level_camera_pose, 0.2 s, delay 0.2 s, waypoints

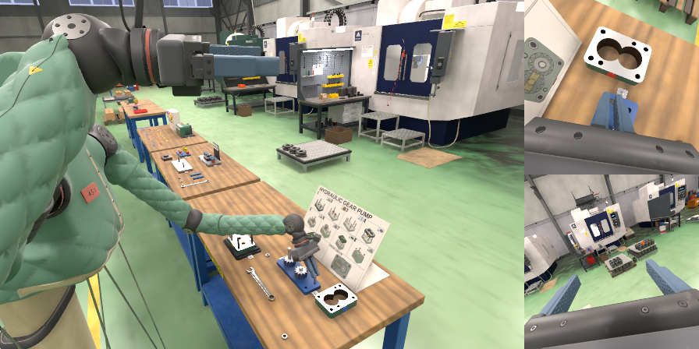R -4 9 415, 98 7 18, 18 11 -98, 110. L 168 817 921, 35 82 -45, -79 0 -61, 9. Base. Camera 881, -2 38 92, 100 5 0
R499502354598507518518511402110 L542704480535582455421500439009 B500500500

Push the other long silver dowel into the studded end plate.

L542694481535582455421500439000
